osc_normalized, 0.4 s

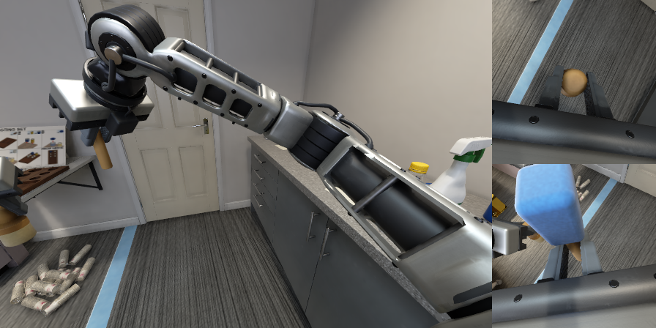R 510 121 592, 57 54 -62, 69 -73 0, 16. L 510 294 468, 54 15 -83, 27 -96 0, 27. Base. Head -21 23. Camera 126 -33 666, 86 -33 -39, -36 -93 0

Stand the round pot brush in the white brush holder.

[0.002, -0.008, 0.000, 0.000, 0.000, 0.000, 1.00, 0.002, -0.005, 0.000, 0.000, 0.000, 0.000, 0.99, -0.055, 0.001, 0.082, 0.000, 0.000]
